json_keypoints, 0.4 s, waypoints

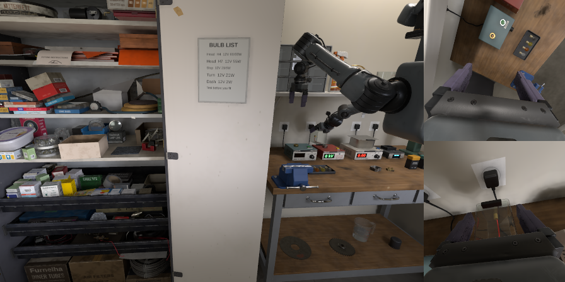R 778 -37 42, 83 0 -56, 0 -100 0, 94. L 584 252 275, 10 -6 -99, -96 -28 -8, 94. Base. Camera -689 889 434, 95 -8 -30, -8 -100 1
{"right": {"points": [678.6, -37.6, 109.8, 777.7, 19.3, 42.2, 777.8, -94.3, 42.2]}, "left": {"points": [571.9, 258.6, 394.0, 529.8, 235.8, 270.0, 638.9, 267.3, 279.6]}, "base": [0.0, 0.0, 0.000]}

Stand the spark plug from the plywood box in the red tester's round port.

{"right": {"points": [598.7, -57.1, 158.4, 689.7, 12.6, 91.3, 704.8, -99.9, 91.1]}, "left": {"points": [562.4, 249.4, 376.5, 530.3, 216.8, 251.8, 634.7, 260.4, 265.6]}}
